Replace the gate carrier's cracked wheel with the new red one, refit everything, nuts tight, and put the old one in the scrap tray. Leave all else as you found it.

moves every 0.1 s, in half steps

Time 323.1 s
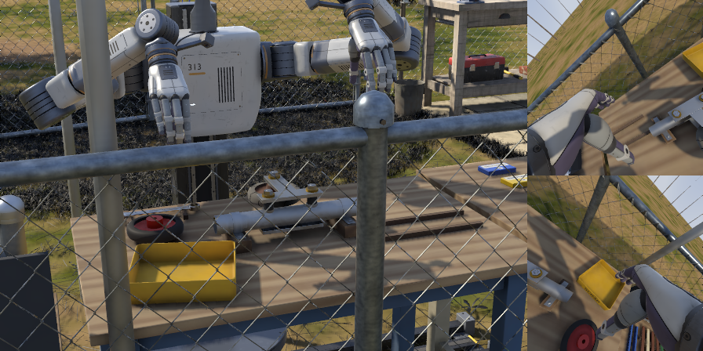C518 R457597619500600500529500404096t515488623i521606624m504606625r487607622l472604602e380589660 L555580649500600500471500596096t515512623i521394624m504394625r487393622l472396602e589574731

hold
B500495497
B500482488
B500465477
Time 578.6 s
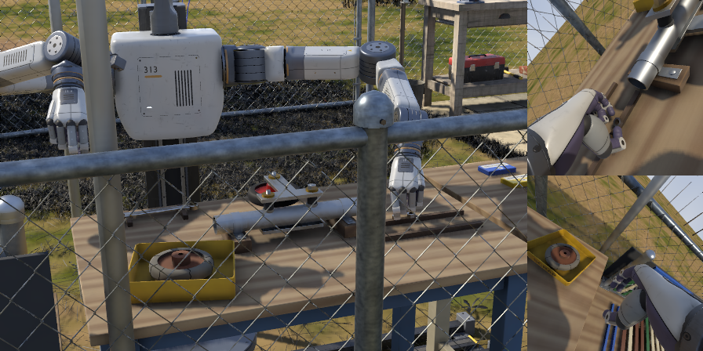C518 R409605607500600500517500401045t515517624i524576626m506577625r490540566l479539559e333578670 L575658647500600500521500598013t518473607i517434608m506457574r490459566l479461559e576586749

L500522502
hold
L500506500
hold
hold
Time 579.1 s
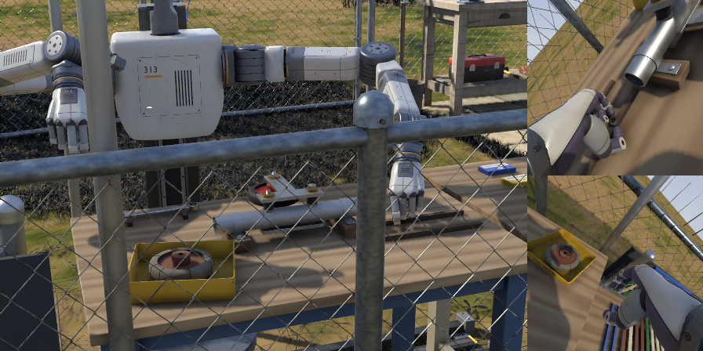C518 R409605607500600500517500401045t515517624i524576626m506577625r490540566l479539559e333578670 L575660647500600500521500598013t518473607i517434608m506457574r490459566l479461559e576587748

Lt500495500i501505500
hold
Li501505500
Lt500500499i500501500
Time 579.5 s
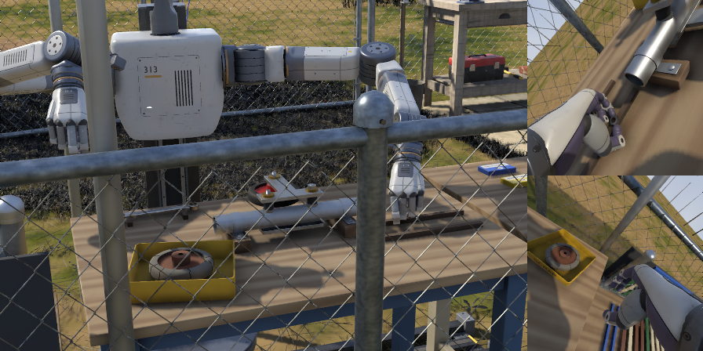C518 R409605608500600500517500401045t515517624i524576626m506577625r490540566l479539559e333578670 L575660647500600500521500598007t518469607i518437609m506457574r490459566l479461559e576587748

Lt500499498i500504498m500500499r500500499
Lt501495497i501507496m500500497r500500497l501500497
Lt501491496i502510495
Lm500500497r500500497
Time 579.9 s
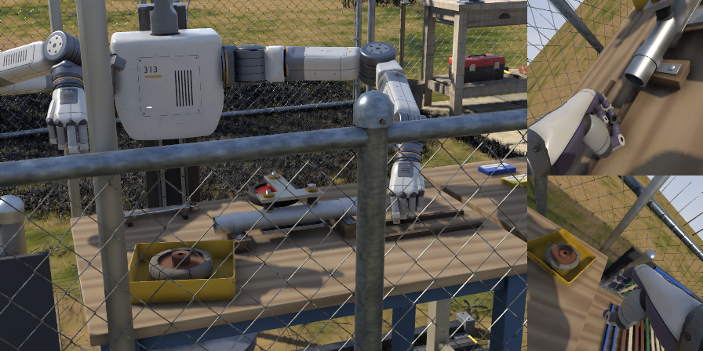C518 R409605607500600500517500401045t515517624i524576626m506577625r490540566l479539559e333578670 L575660647500600500521500598005t518468605i518439607m506457571r490459564l479461557e576587748

Lt501491497i502510496m500500497r500500497l501500497
Lm500500497
Lm500500497r499500497
Lm500500497r499500497l500500498
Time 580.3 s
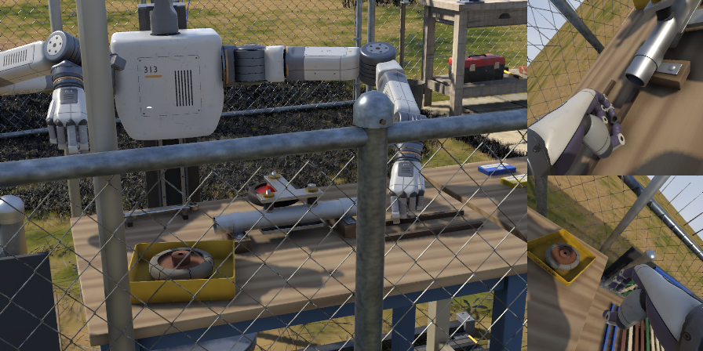C518 R409605608500600500517500401045t515517624i524576626m506577625r490540566l479539559e333578670 L575660647500600500520500598004t519467606i519439608m506456568r490460560l480461554e576587748

hold
L498500500i501510494m500500497r500499497l500499498
L498488500
L498474500
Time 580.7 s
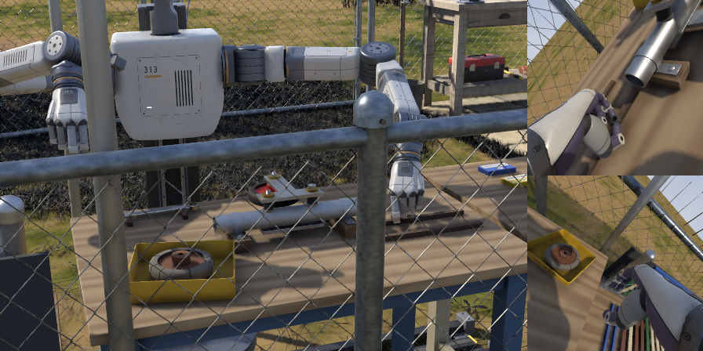C518 R409606607500600500517500401045t515517624i524576626m506577625r490540566l479539559e333578670 L575659647500600500521500598004t518467606i518440608m506456564r490459558l479460552e576587748

L498448500500500500500t500492496m500499498r500499499l500499499
L494426500500496500500
L488398497500494500500e499474516
L478384495502488500500t501491496i502510496r500499499l500499499
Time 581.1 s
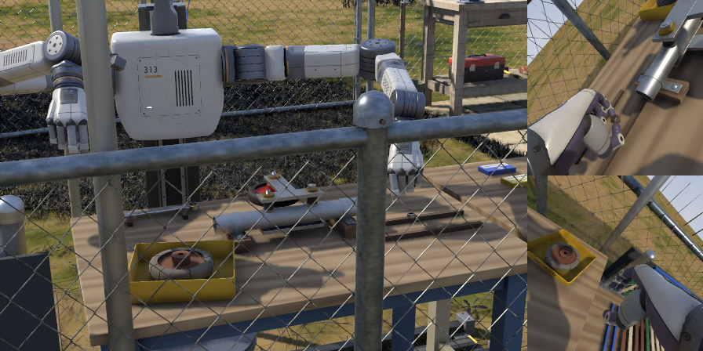C518 R409605608500600500517500401045t515517624i524576626m506577625r490540566l479539559e333578670 L574644647500600500518500598004t518467606i518440607m506455563r490458557l479459551e577585751

L460400494502468500500
L444434495502446500500
L436456493500432500500
L428466492500424502500
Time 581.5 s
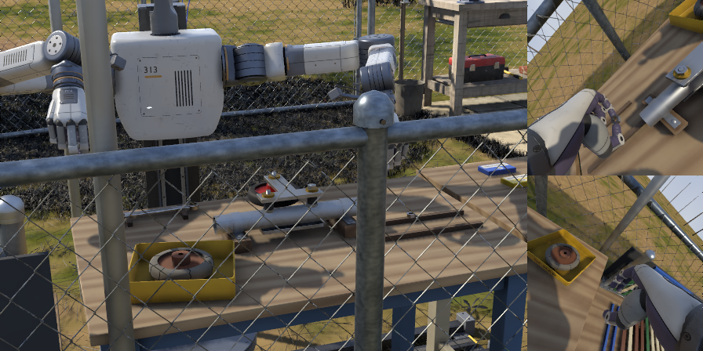C518 R409605608500600500517500401045t515517624i524576626m506577625r490540566l479539559e333578670 L563630646500600501483499599004t518467606i519440608m506455563r490458556l478458551e576581752

L421474490500420502500
L413478488500416500500
L405482483500408500500
L397486477500398500500
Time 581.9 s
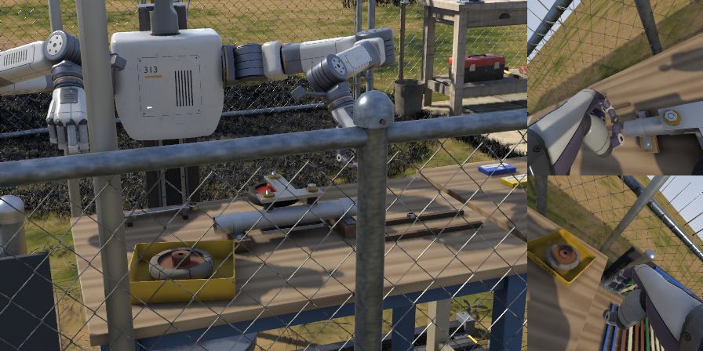C518 R409605608500600500517500401045t515517624i524576626m506577625r490540566l479539559e333578670 L547626644500600500433500574004t518467606i519440608m506455563r490458556l478458551e573575738

L386492470500388500500e418446328
L378496464502380500500e389454315
L372500462502378500500e359450323
L370500460504376500500e332438344
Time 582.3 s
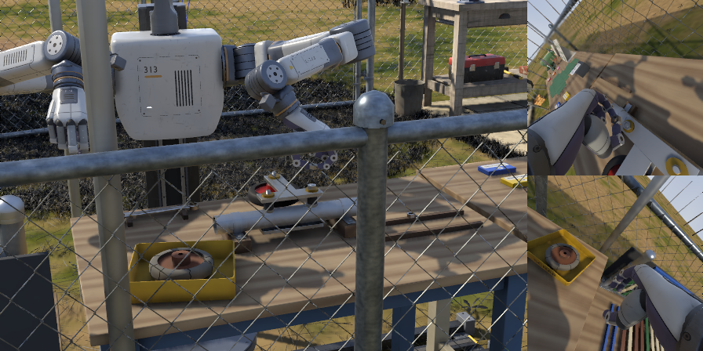C518 R409605607500600500517500401045t515517624i524576626m506577625r490540566l479539559e333577670 L524625637500600499400500506004t518467606i519440608m506455563r490458556l478458551e555566706

L376500462502378500500e318434375
L382496464500382500500e323456403
L409506472500410500500e367490432
L443520481500444500500e422514460
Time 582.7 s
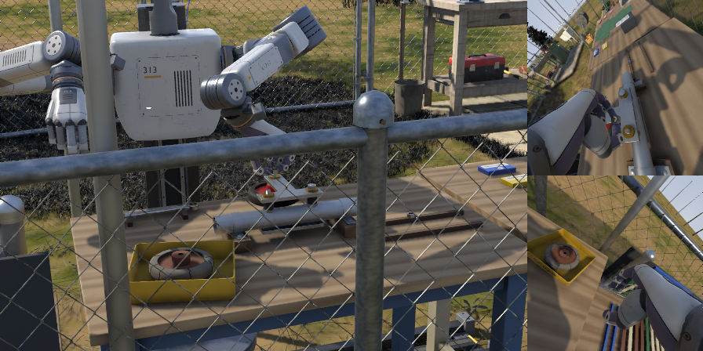C518 R409605607500600500517500401045t515517624i524576626m506577625r490540566l479539559e333578670 L503626631501600500419501441004t518467606i519440608m506455563r490458556l478458551e522557686

L478526493500474502500
L494516498
hold
hold
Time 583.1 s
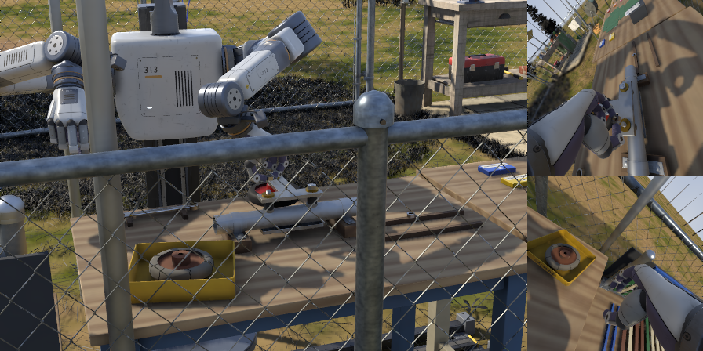C518 R409605608500600500517500401045t515517624i524576626m506577625r490540566l479539559e333578670 L501629630500600500424500435004t518467606i519440608m506455563r490458556l478458551e519560683

hold
hold
hold
hold
L500516498
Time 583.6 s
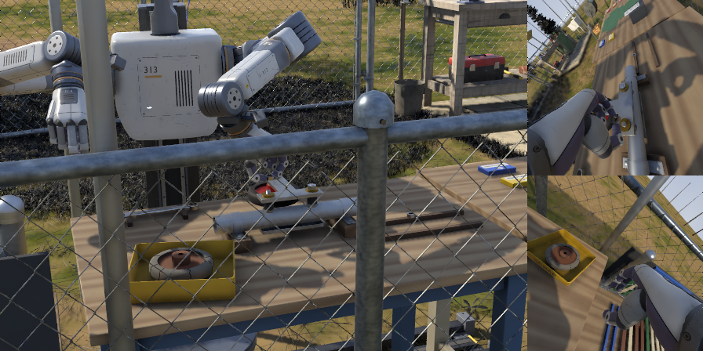C518 R409605608500600500517500401045t515517624i524576626m506577625r490540566l479539559e333578670 L501629630500600500424500435004t518467606i519440608m506455563r490458556l478458551e519560683

L500530498
L500536498
L500528500
L500520500
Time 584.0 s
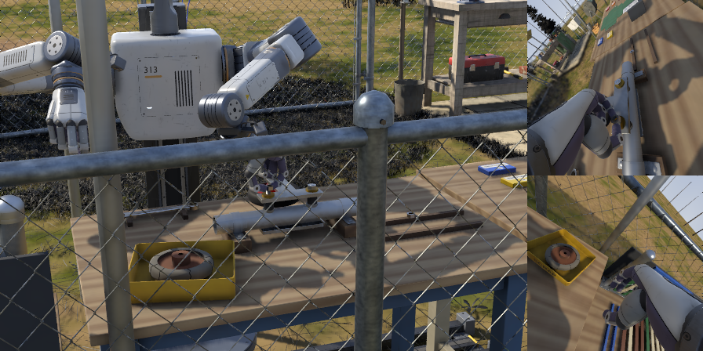C518 R409606607500600500517500401045t515517624i524576626m506577625r490540566l479539559e333578670 L501635630500600500424500435004t518467606i519440608m506455563r490458556l478458551e519563682

L500514500
L500508500
L500508500
hold
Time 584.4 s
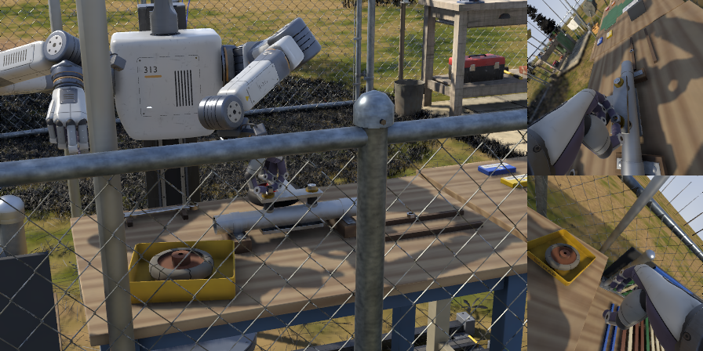C518 R409605608500600500517500401045t515517624i524576626m506577625r490540566l479539559e333578670 L501635630500600500424500435004t518467605i519440607m506455563r490458556l478458551e519563682

hold
L500506500500508500500
L500506500500518500500
L502506500500534500500
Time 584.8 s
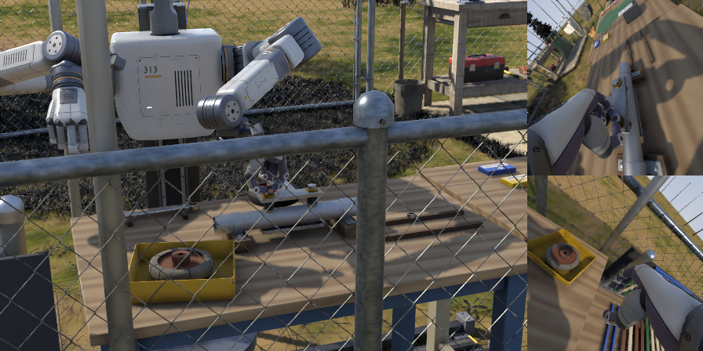C518 R409605608500600500517500401045t515517624i524576626m506577625r490540566l479539559e333578670 L501635630500600500419500441004t518467605i519440608m506455563r490458556l478458551e519563682

L502506500500552500500e515478513
L504506500500582500500
L504506500502612500500e544458536
L506504498502630500500t500494498
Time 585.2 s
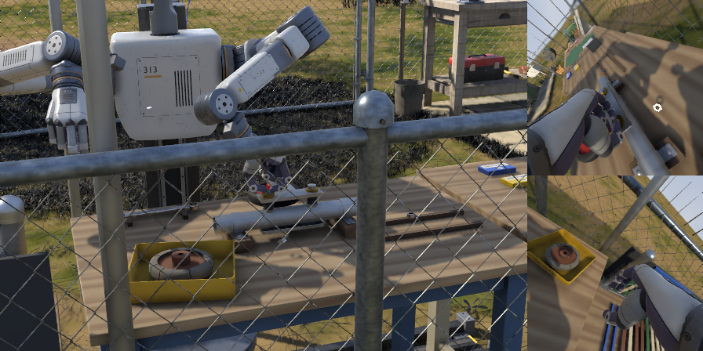C518 R409605608500600500517500401045t515517624i524576626m506577625r490540566l479539559e333578670 L502635630500600500400500494000t519464604i519443607m506455563r490458556l478458551e524557686

L506504498502632500500t499493498i501508496e585484554
L506504498500634500500
L504504498500634500500t499493497
L504504498500632500500
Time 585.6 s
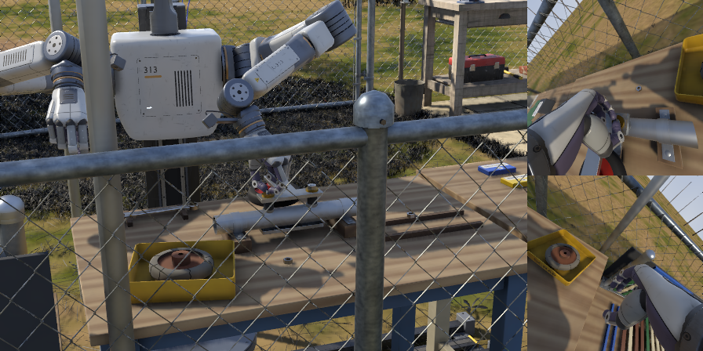C518 R409605608500600500517500401045t515517624i524576626m506577625r490540566l479539559e333578670 L503635630500600500431500573000t519464605i519444607m506455563r490458556l478458551e541555697

L502504496500628500500e600540577
L502504496500618502500
L500504496500608502500
L500504496498600502500
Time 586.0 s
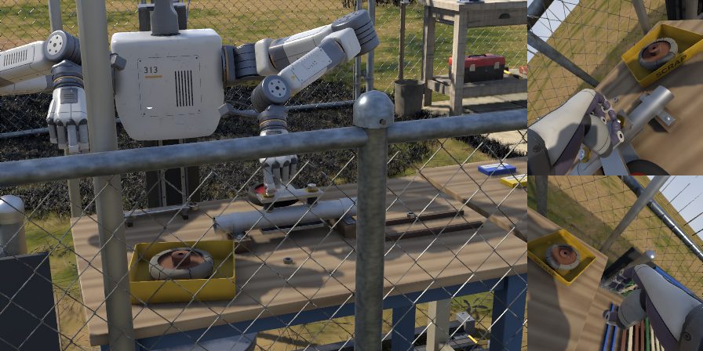C518 R409605608500600500517500401045t515517624i524576626m506577625r490540566l479539559e333578670 L503635629500600501499499600000t519463604i519443607m506455563r490458556l478458551e557562710

L498504496498592500500e530522531
L500504496498584500500
L498504496500578500500e518546507
L498506498500578502500e518570499
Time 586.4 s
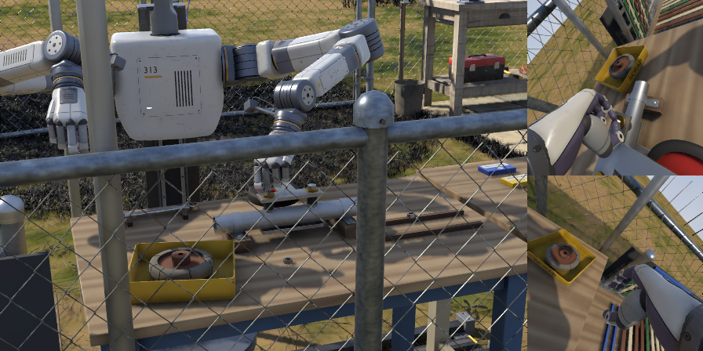C518 R409605608500600500517500401045t515517624i524576626m506577625r490540566l479539559e333578670 L503635629501600500551499586000t519464605i519444607m506455563r490458556l478458551e561567714

L498506498500584502500
L500506498500586502500
L498506498500594500500
L496506498500604500500
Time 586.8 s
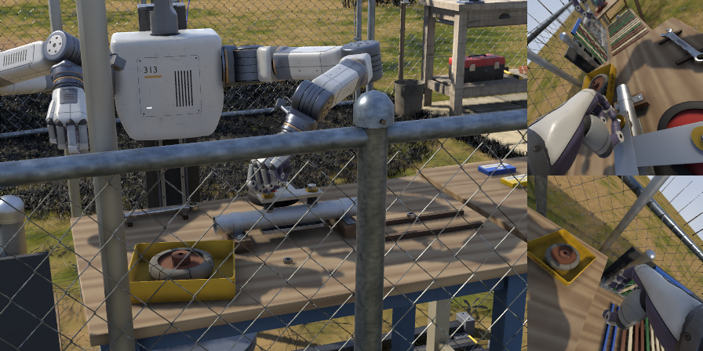C518 R409605608500600500517500401045t515517624i524576626m506577625r490540566l479539559e333578670 L502635628501600500590500544000t519464605i519444607m506455563r490458556l478458551e561579710

L496506500502616500500e442532425
L496506502502624500500
L494506504502632500500
L496506504502636500500e392514411
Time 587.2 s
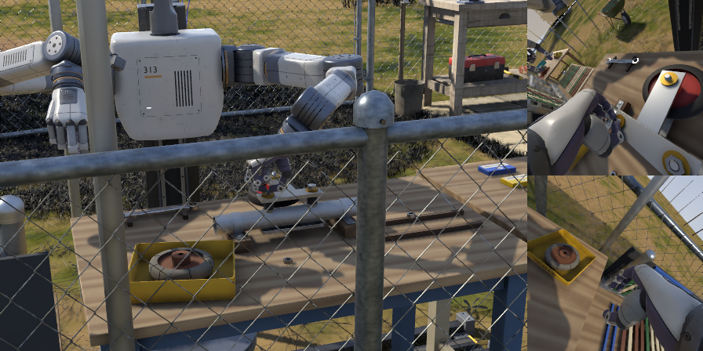C518 R409605608500600500517500401045t515517624i524576626m506577625r490540566l479539559e333578670 L501635628501600499593499464000t519463605i519444607m506455563r490458556l478458551e548584695

L496506504502634500500
L498506506502634500500e389490433
L498506506502630500500e399474447
L500506506502622498500e414448464
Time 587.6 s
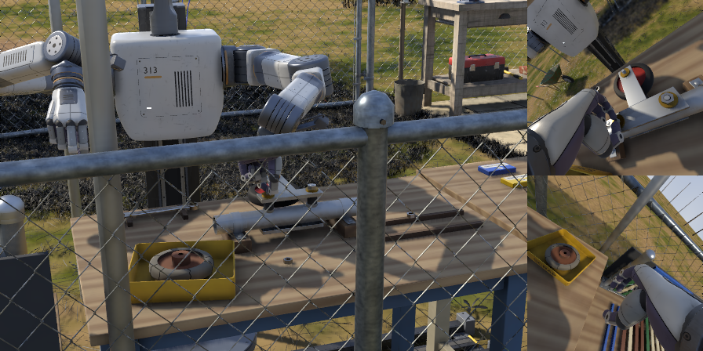C518 R409605607500600500517500401045t515517624i524576626m506577625r490540566l479539559e333578670 L501635629500600499534499406000t519464604i519444607m506455563r490458556l478458551e528583682

L500504504502608498500e433442479
L502500504502576498500
L502496502502540500500e480474497
L502496500
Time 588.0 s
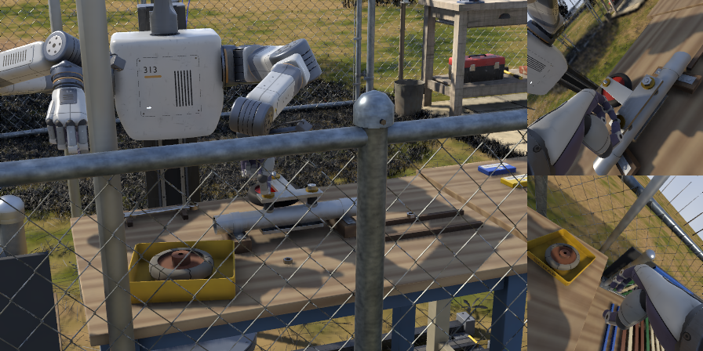C518 R409606607500600500517500401045t515517624i524576626m506577625r490540566l479539559e333578670 L501635630500600500491500400000t518464605i519444607m506455563r490458556l478458551e519574679

L502496500500502500500t499492497i502510495
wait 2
Lt500491495i502510494
Lt500494497i501507496
Lt500499499i500502499
Lt500502500i500498500
Lt500504500i500496500
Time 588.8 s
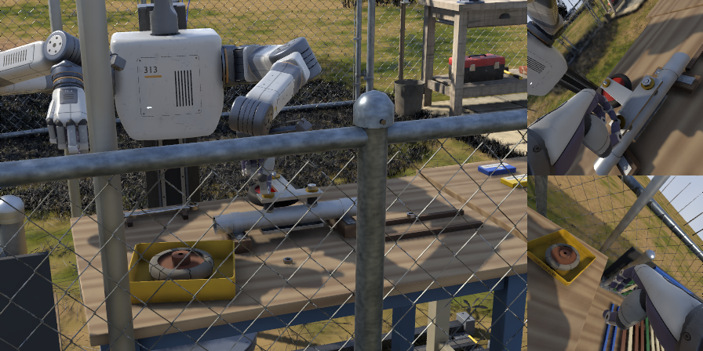C518 R409605608500600500517500401045t515517624i524576626m506577625r490540566l479539559e333578670 L501635630500600500491500400000t517464606i519444608m506455563r490458556l478458551e519573679

Lt500507501i499492500m500500501r500500501l500500501
L500500500t500507501i499491500m500501506r500500503l500502503
Lm500502507r500501503l501503504
Lm500501507r500502507l500501504
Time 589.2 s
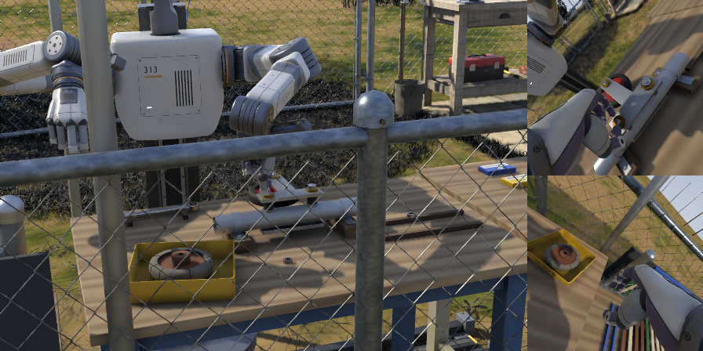C518 R409605608500600500517500401045t515517624i524576626m506577625r490540566l479539559e333578670 L501634630500600500491500400009t517471606i518436608m506456566r490458558l478459552e519573679

Lm500500506l500501503
Lr499500504l500500502
L500494500r500500502l500500502
L500478500500496500500m500500501r500500502l501500502e494480502
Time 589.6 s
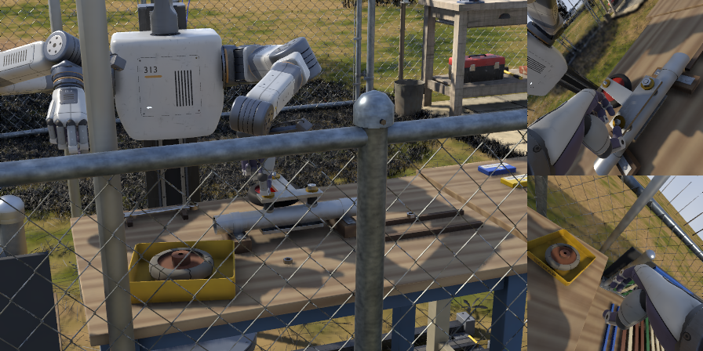C518 R409605608500600500517500401045t515517624i524576626m506577625r490540566l479539559e333578670 L501634630500600500491500400011t518472607i518434608m506457573r490459564l478461556e519573679

L500464498500484500500e490470502
L500466496500454500500l501500502e500482504
L500478496500426500500l500500502e526506509
L504484496500400500500
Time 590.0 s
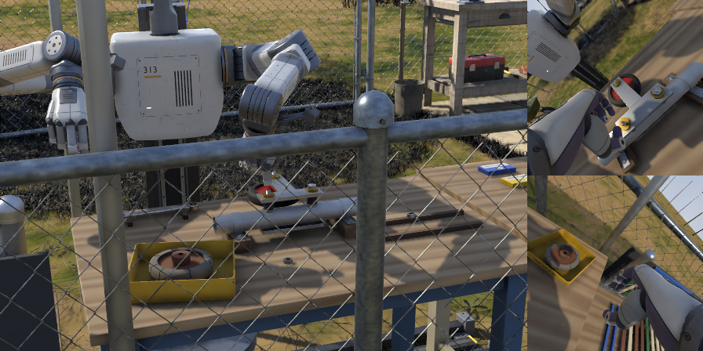C518 R409605608500600500517500401045t515517624i524576626m506577625r490540566l479539559e333578670 L501629629501600500509500400011t518472607i518434608m506457574r490460566l479461558e519570680

L506484494500388502500
L504484494500384502500
L502484494500380500500
L502484492500380500500e607510569
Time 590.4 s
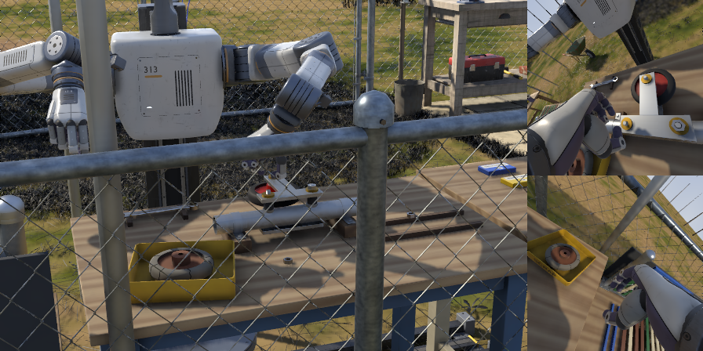C518 R409605607500600500517500401045t515517624i524576626m506577625r490540566l479539559e333578670 L502626628501600500580499440011t517472607i518434608m506457574r490460566l479461560e535571687

L506486490498382502500e604510573
L507488482498380502500
L511490473498380500500
L512496463498382500500e547470558
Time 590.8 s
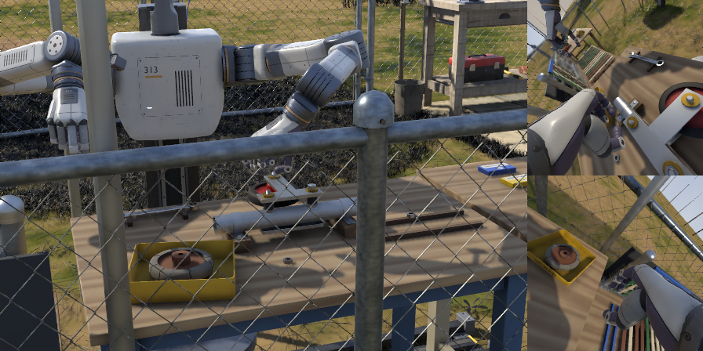C518 R409605607500600500517500401045t515517624i524576626m506577625r490540566l479539559e333578670 L503624625501600501600499504011t517472607i518434608m506457574r490460566l479461560e552571701

L514504455498384500500e526456547
L516508453498388500500e505442530
L518508453498392500500e485428517
L516506455496398498500e460414500
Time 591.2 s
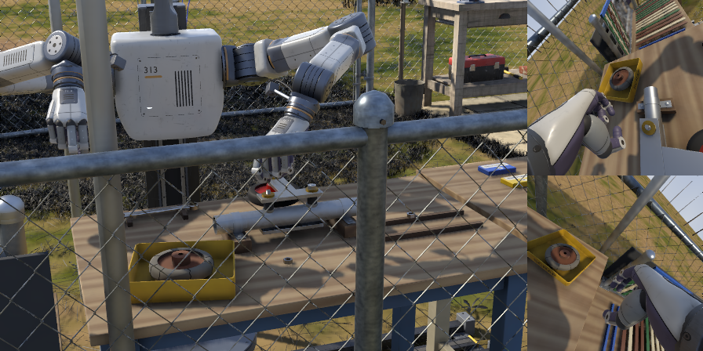C518 R409605607500600500517500401045t515517624i524576626m506577625r490540566l479539559e333578670 L505624617500600502570499572011t517472607i518434608m506457574r490460566l479461560e554561707

L514508457498404498500e431404485
L512508459498408498500
L514508463498410498500e402424467
L514508465498412498500e416456464
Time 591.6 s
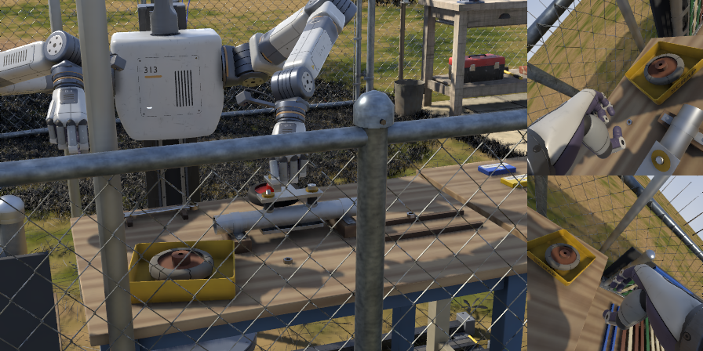C518 R409606608500600500517500401045t515517624i524576626m506577625r490540566l479539559e333578670 L508626608499600501506499600011t517472607i518434608m506457574r490460566l479461560e539544703

L514522463500408498500e434500451
L516544457500400498500e449546434
L514570461500404496500e462582428
L510590467500416498500e473604431
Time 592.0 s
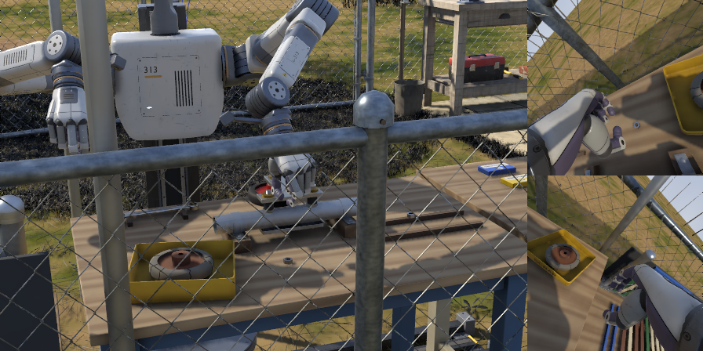C518 R409605608500600500517500401045t515517624i524576626m506577625r490540566l479539559e333578670 L511631602499600500453499588011t517472607i518434608m506457574r490460566l479461560e529550692

L505590482500444498500e485598449
L502576494500472498500e499578470
L502546500e507548488
Le506522496
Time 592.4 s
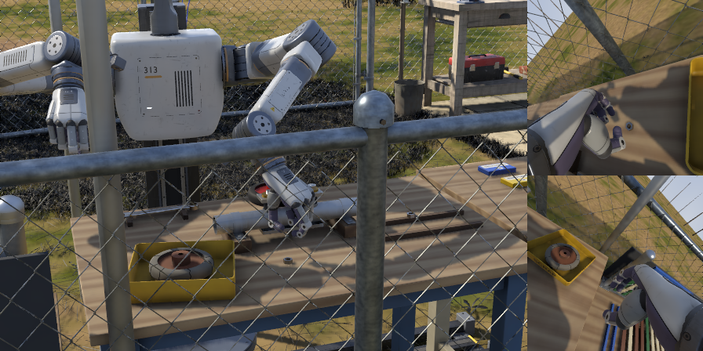C518 R409606607500600500517500401045t515517624i524576626m506577625r490540566l479539559e333578670 L512647599500600501427500569011t517472607i518434608m506457574r490460566l479461560e528566685

L500504500
hold
hold
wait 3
L500518500500502500500e506516500
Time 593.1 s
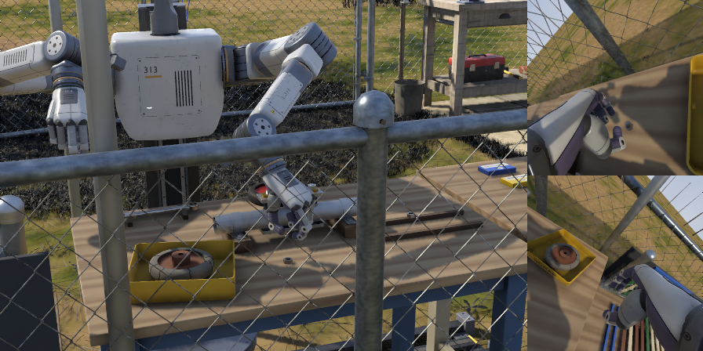C518 R409605608500600500517500401045t515517624i524576626m506577625r490540566l479539559e333578670 L512648599500600500427500569011t517472607i518434608m506457574r490460566l479461560e528567685

L498536500500504500500e514538497
L500552500500504502500e518548499
L500550498500504502500e516552497
L502544500
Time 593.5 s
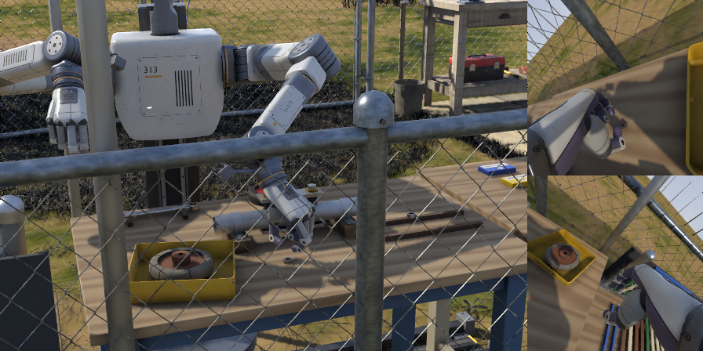C518 R409605607500600500517500401045t515517624i524576626m506577625r490540566l479539559e333578670 L512656599500600500429499571011t517472607i518434608m506457574r490460566l479461560e531574684

L498536500
L500526500
L500522500
L500512500e502512500
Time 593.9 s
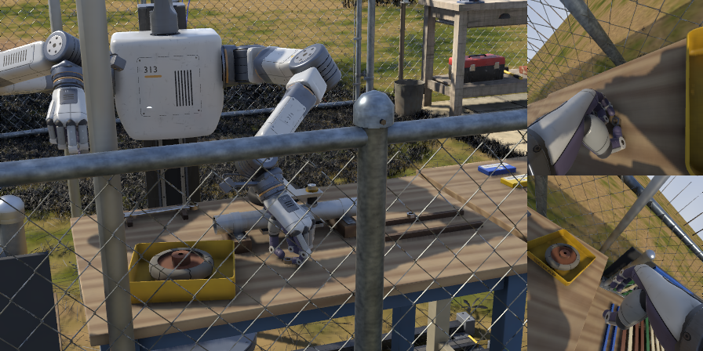C518 R409605607500600500517500401045t515517624i524576626m506577625r490540566l479539559e333578670 L512662599500600500429499571011t517472607i518434608m506457574r490460566l479461560e531579684

Le504510502
hold
hold
Lt500495500i500505500
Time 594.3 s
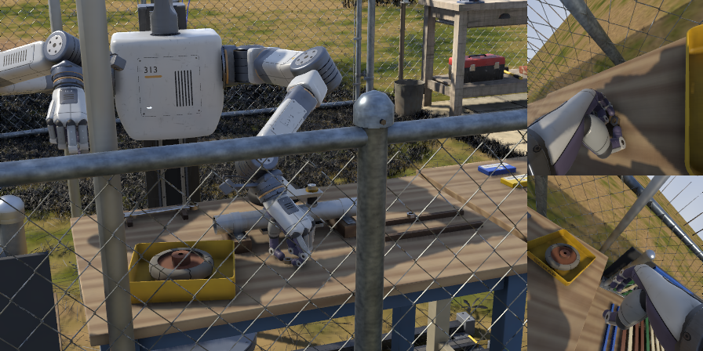C518 R409605608500600500517500401045t515517624i524576626m506577625r490540566l479539559e333578670 L512662599500600500430500571011t517472607i518434608m506457574r490460566l479461560e531580684

hold
hold
Li501505500
Lt500501499i500502499
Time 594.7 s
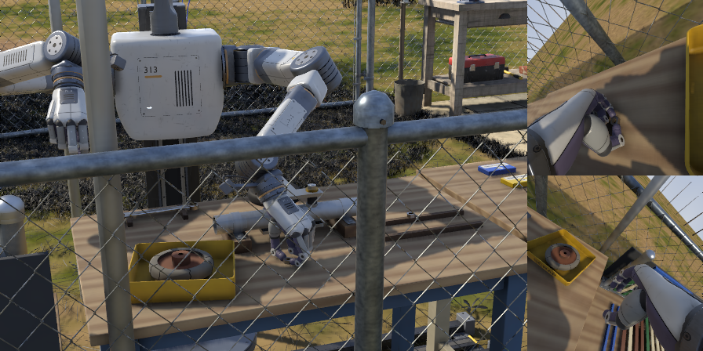C518 R409605608500600500517500401045t515517624i524576626m506577625r490540566l479539559e333578670 L512662599500600500429500571005t517468607i518439608m506457574r490460566l479461560e531580684

Lt501498497i501505497m500499498r500500498l500500498
Lt501493496i501507496m500500497r500500497l501500497
Lt501491496i502507496m500500497
Lt500491496i501509496m500500497r500500497l501499497
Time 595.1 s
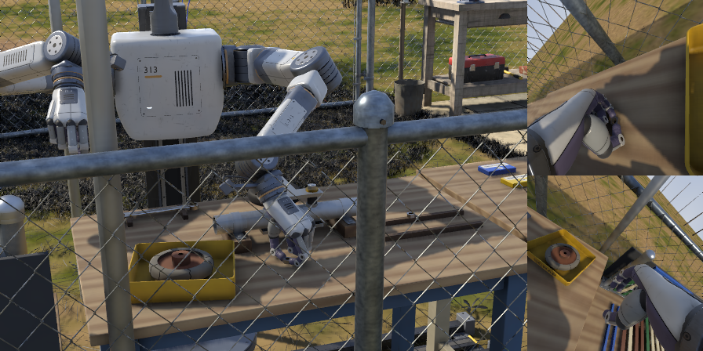C518 R409605608500600500517500401045t515517624i524576626m506577625r490540566l479539559e333578670 L512662599500600500430499571004t518468606i519439607m506457571r490460563l479461557e531580684

Lt500491496m500500497r500500497
Li501510496m500500497l500500498
Li502510496m500500497r500500497l500500498
hold
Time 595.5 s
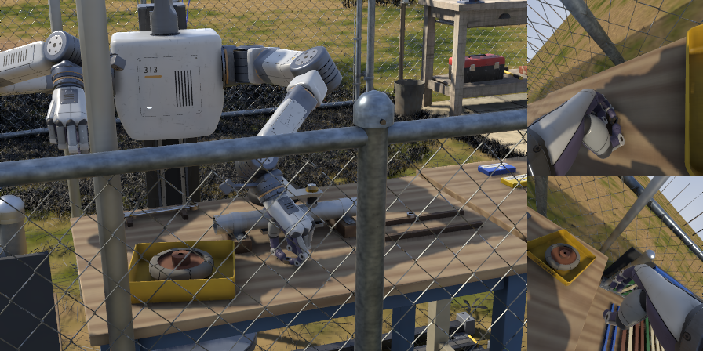C518 R409605608500600500517500401045t515517624i524576626m506577625r490540566l479539559e333578670 L512662599500600500429500571004t518467606i518440608m506457567r490460560l479460554e531580684

Lm500500497r500499497l500499498
L500494500
L500482500
L504462500498504500500m500499498r499499498l500499498
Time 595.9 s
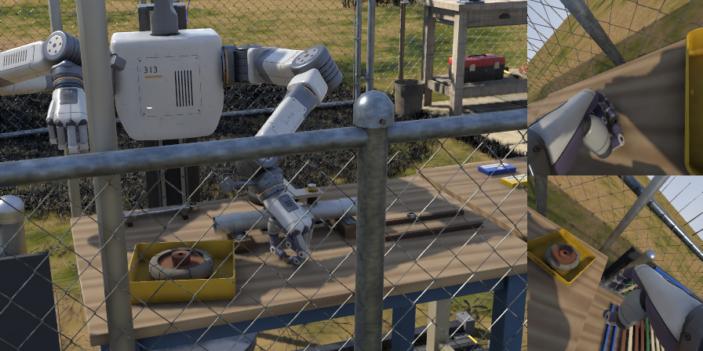C518 R409606607500600500517500401045t515517624i524576626m506577625r490540566l479539559e333578670 L512660599500600500430499571004t518467606i519440608m506457564r490459557l479459552e531579684

L510444502498508500500
L522428507500512500500
L535420512502516500500e542452536
L557430519500520500500e556456547
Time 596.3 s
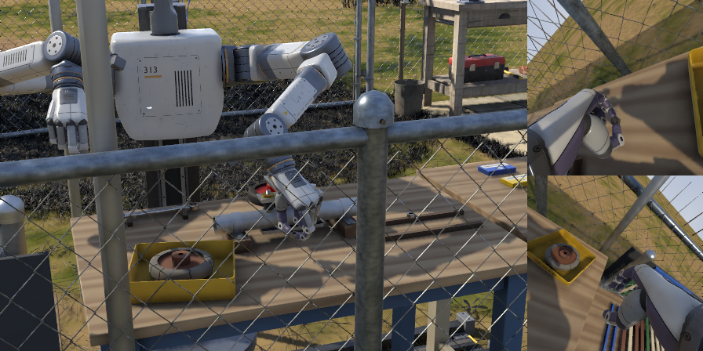C518 R409605607500600500517500401045t515517624i524576626m506577625r490540566l479539559e333578670 L517647600500600500436500577005t518467606i519440608m506456563r490458556l478458551e537573688

L580454530500522500500e569470559
L596478537500520500500e575490564
L606488541500520500500e576498570
L604494539500520500500e570506571
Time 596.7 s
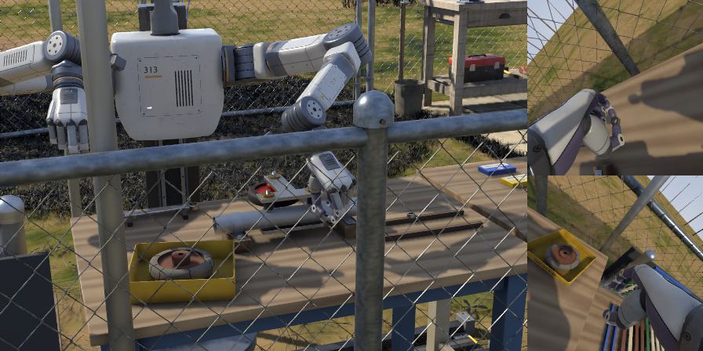C518 R409605608500600500517500401045t515517624i524576626m506577625r490540566l479539559e333578670 L535642607500600500447500585005t518467606i519440608m506456563r490458556l478458551e551569700

L604494541500520500500e564508571
L602494541500518500500e558510573
L604494541500518500500e552512572
L600496547500518500500e548514574
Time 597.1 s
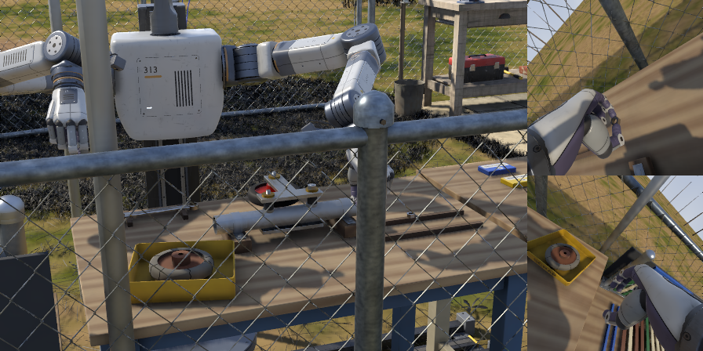C518 R409605608500600500517500401045t515517624i524576626m506577625r490540566l479539559e333578670 L554641615500600500459500591005t518467606i519440608m506456563r490458556l478458551e562571714

L589502560500520500500e548524580
L568510575500516500500e548534590
L544518586500512500500
L525524593500508500500
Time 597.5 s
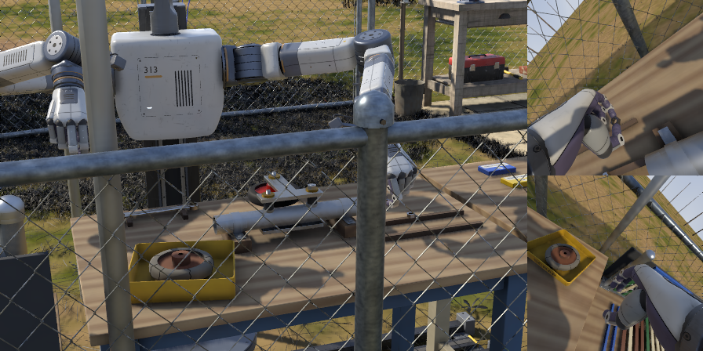C518 R409605607500600500517500401045t515517624i524576626m506577625r490540566l479539559e333578670 L567643629500600500468500595005t518467606i519440608m506456563r490458556l478458551e571576731

L511530596500506500500
L502540582502506500500
L499556562
L498560534
